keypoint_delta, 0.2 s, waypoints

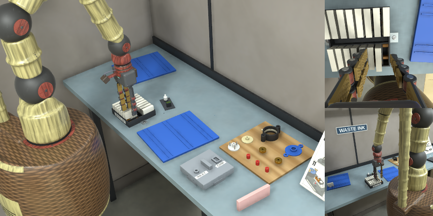R -231 1101 1603, 1 100 0, 57 -1 -82, 44. Base. Camera 1171, -5 57 82, 100 9 0

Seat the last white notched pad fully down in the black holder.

R499496501500500499501500499 B500500500
